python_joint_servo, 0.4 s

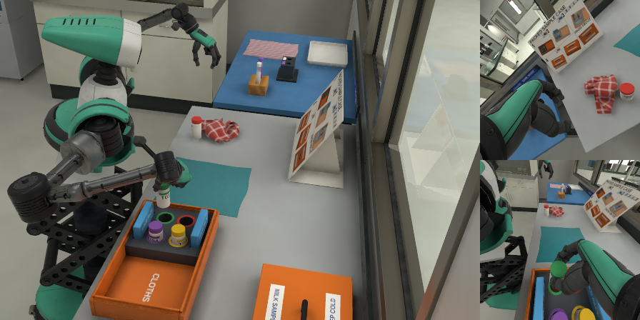R joints 108 128 -81 128 142 -91 -30, 226 -342 174, -35 35 -87, 69 72 1, 30, tips 16 23 124, 24 67 125, 6 69 125, -10 42 56, -22 42 51. L joints 116 94 -74 117 103 -79 1, 440 351 237, 1 -1 -100, -91 43 -1, 46, tips 15 -16 124, 24 -77 125, 6 -77 125, -10 -41 66, -21 -39 60. Torso joints 176. Base. Camera 188 -1489 1014, 18 81 -55, 98 -19 4
right.servo_j([1.890, 2.238, -1.407, 2.241, 2.471, -1.592, -0.517])
right.gripper.move(0.030)
right.move_thumb(0.016, 0.023, 0.124)
right.move_index(0.024, 0.067, 0.125)
right.move_middle(0.006, 0.069, 0.125)
right.move_ring(-0.010, 0.042, 0.056)
right.move_little(-0.022, 0.042, 0.051)
left.servo_j([2.032, 1.638, -1.298, 2.048, 1.796, -1.377, 0.024])
left.gripper.move(0.046)
left.move_thumb(0.015, -0.016, 0.124)
left.move_index(0.024, -0.077, 0.125)
left.move_middle(0.006, -0.077, 0.125)
left.move_ring(-0.010, -0.041, 0.066)
left.move_little(-0.021, -0.039, 0.060)
torso.move(0.176)
base.move(0.000, 0.000, 0.000)

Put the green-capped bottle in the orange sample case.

right.servo_j([1.874, 2.263, -1.491, 2.253, 2.424, -1.535, -0.600])
right.gripper.move(0.016)
right.move_thumb(0.017, 0.044, 0.118)
right.move_index(0.022, 0.056, 0.122)
right.move_middle(0.006, 0.058, 0.121)
right.move_ring(-0.011, 0.042, 0.056)
left.move_little(-0.021, -0.039, 0.059)
